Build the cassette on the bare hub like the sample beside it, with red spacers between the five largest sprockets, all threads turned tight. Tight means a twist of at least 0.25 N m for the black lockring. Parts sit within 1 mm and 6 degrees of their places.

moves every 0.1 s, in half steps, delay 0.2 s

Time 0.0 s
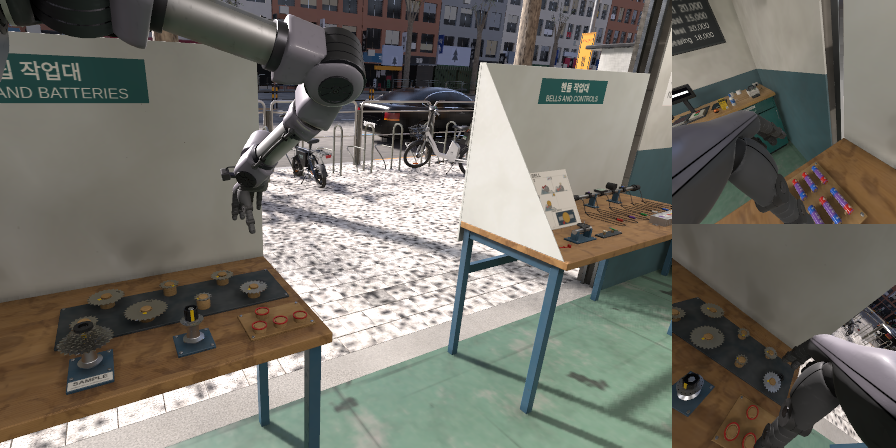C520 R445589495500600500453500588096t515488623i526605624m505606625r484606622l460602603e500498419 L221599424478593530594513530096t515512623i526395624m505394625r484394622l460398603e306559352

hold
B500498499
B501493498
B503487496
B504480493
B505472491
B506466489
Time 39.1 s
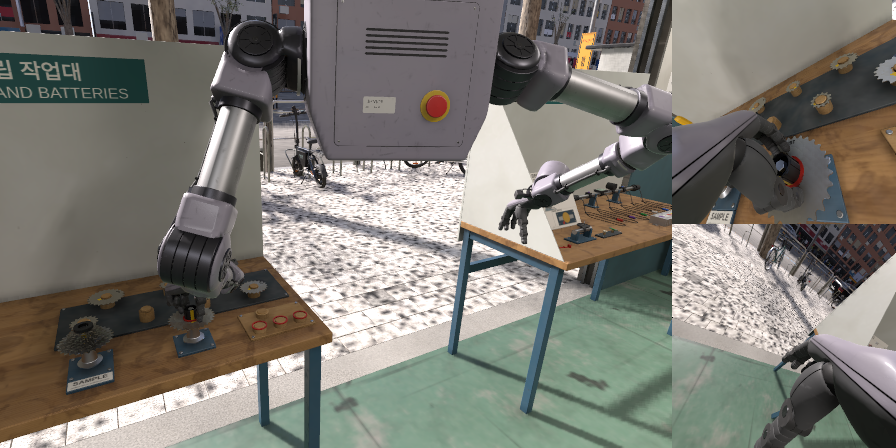C520 R640608540500600500488500599096t515488623i526605624m505606625r484606622l460602603e662518448 L410648483498600502579503438050t515486625i523421625m505420625r489460565l473462558e449568393

L500486500
L500472500
L500454500
L498450501
L500460500
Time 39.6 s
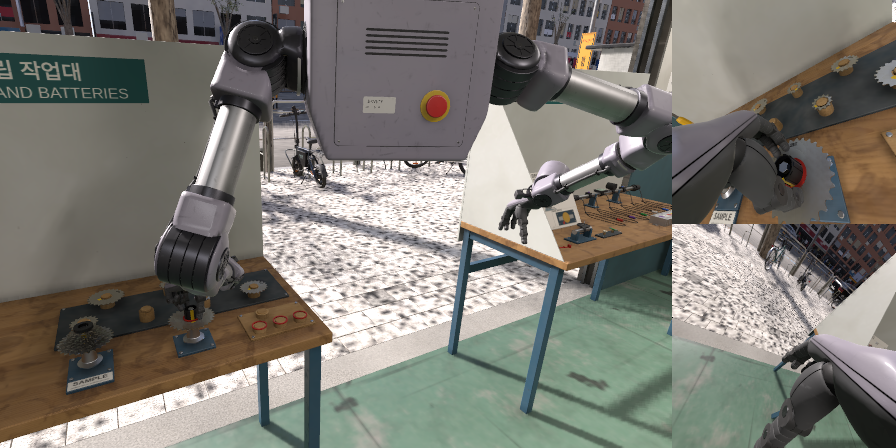C520 R640608540500600500488500599096t515488623i526605624m505606625r484606622l460602603e662518448 L411643483498600502579503438050t515486625i523421625m505420625r489460566l473463560e447566391

L501476502
hold
hold
hold
B503501500
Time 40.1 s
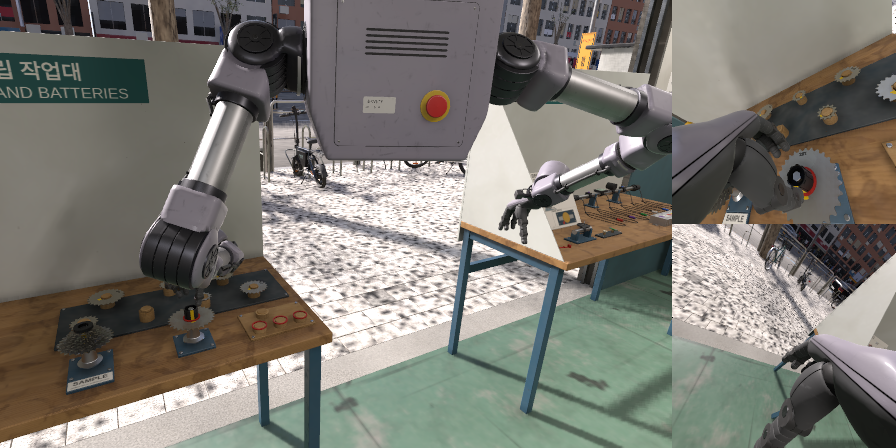C520 R640608540500600500488500599096t515488623i526605624m505606625r484606622l460602603e662518448 L411636483498600502579503438050t515486625i523421625m505420625r489460566l473463560e444565389

B513504501
B528509502
B541514503
B550517503
B555518504
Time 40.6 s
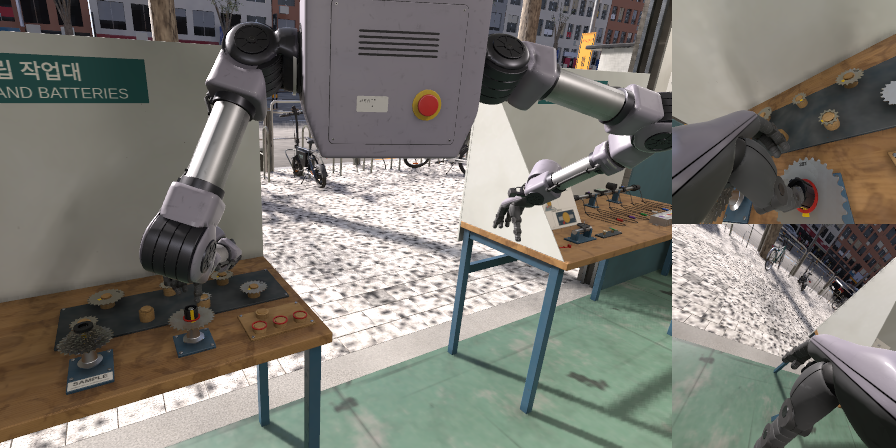C520 R635608550500600500488500599096t515488623i526605624m505606625r484606622l460602603e657518458 L406636492498600502579503439050t515486625i523421625m505420625r489460566l473463560e440565399

B556518504
B551517504
B543514503
B532510502
L502500496 B517505501
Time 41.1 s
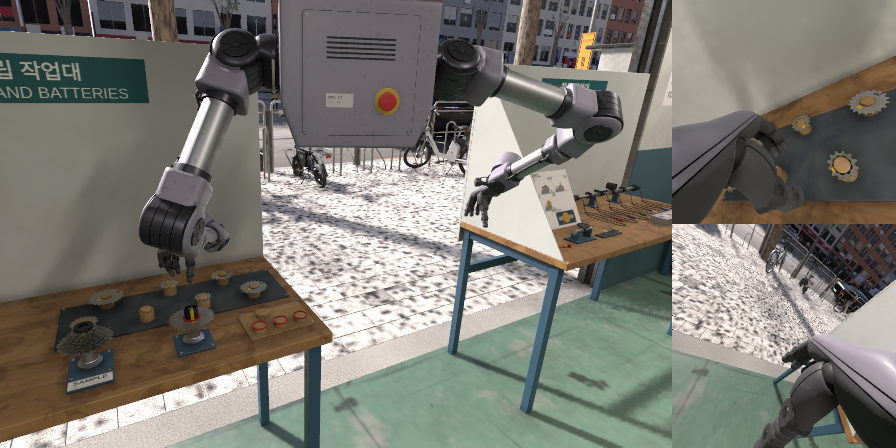C520 R620608578500600500486500599096t515488623i526605624m505606625r484606622l460602603e644518486 L392636517498600502580503440050t515486625i523421625m505420625r489460566l473463560e428565424

hold
hold
hold
hold
hold
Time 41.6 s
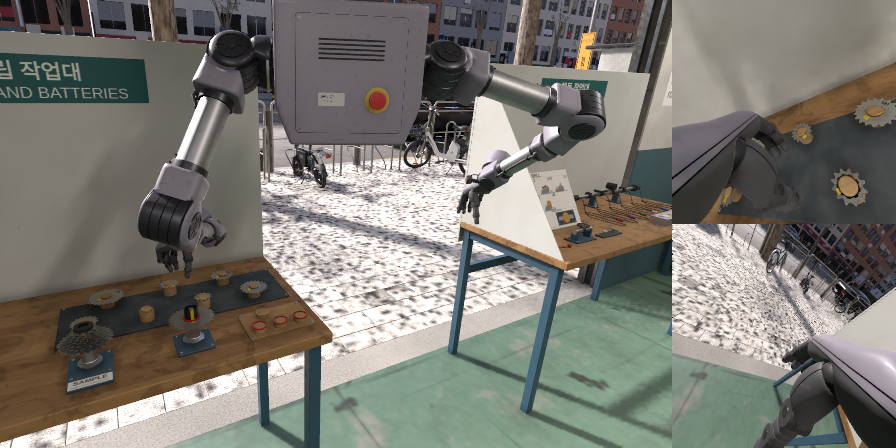C520 R619608582500600500486500599096t515488623i526605624m505606625r484606622l460602603e642518491 L391636520498600502580503440050t515486625i523420625m505420625r489460566l473463560e426565428

hold
Lt500502500i500497500m500499500
Lt500513501i502483498m500490500r500500506l500500501
Lt500530496i504465491m500476496r500490529l500501514
Lt500543487i504458484m500459488r497451547l496478541
Lt500538482i504464481m500457480r493415531l487435538
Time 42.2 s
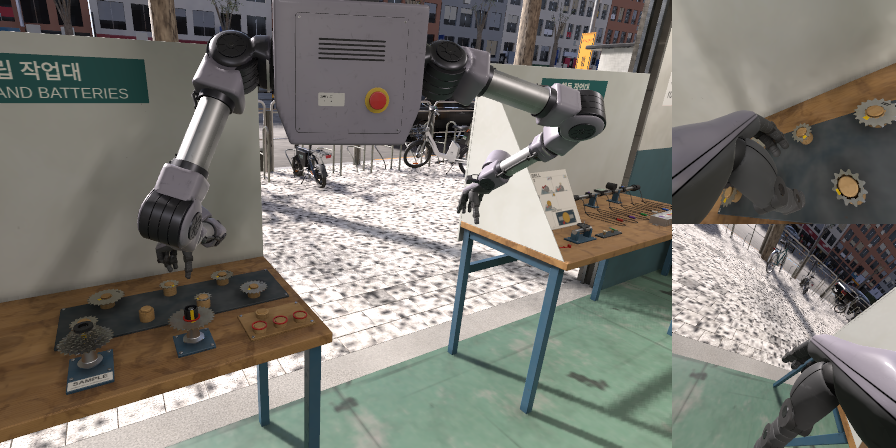C520 R618608582500600500486500599096t515488623i526605624m505606625r484606622l460602603e642518491 L391636521498600502580503440077t515499625i525404623m505410625r489460575l473463563e426565428

Lm500470484r493424510l482414507
Lt500515489l486433482
Lt499514490m500495497r498484492
Lr499490494l498492491
L496500501t500495503i500502502m500503502r500499501l500501502
